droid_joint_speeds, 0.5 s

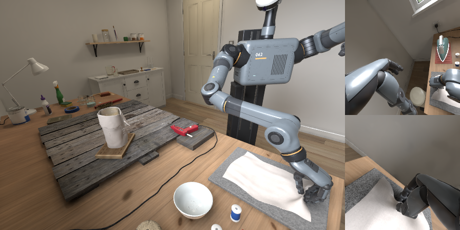R joints 46 37 -50 77 64 -49 -9, 680 -106 789, 2 2 -100, 69 73 3, 0, tips 17 30 123, 23 46 123, 6 46 124, -13 48 121. L joints 109 43 -70 73 -100 86 -126, 606 -26 1205, 0 0 -100, -100 0 0, 96, tips 17 13 122, 29 -106 123, 6 -107 125, -18 -107 121. Torso joints 624. Camera 1055 -509 1256, -91 -4 -41, -2 100 -6

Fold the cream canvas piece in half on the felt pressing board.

[-0.10, 0.13, 0.15, 0.18, 0.25, 0.10, -0.29, 1.00, 0.000, 0.000, 0.000, 0.000, 0.000, 0.000, 0.000, 0.000, 0.000, 0.000, 0.000, 0.000, 0.00, 0.00, 0.00, 0.00, 0.00, 0.00, 0.00, 0.00, 0.000, 0.000, 0.000, 0.000, 0.000, 0.000, 0.000, 0.000, 0.000, 0.000, 0.000, 0.000, 0.000]
